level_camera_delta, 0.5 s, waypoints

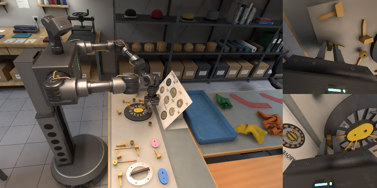R 129 851 902, 0 100 0, -100 0 5, 18. L 28 863 1152, 0 100 0, -24 0 -97, 24. Base. Camera 904, 4 61 79, 100 -7 0

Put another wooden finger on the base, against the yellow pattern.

R498499500500500500506 L500501500500500500485 B500500500
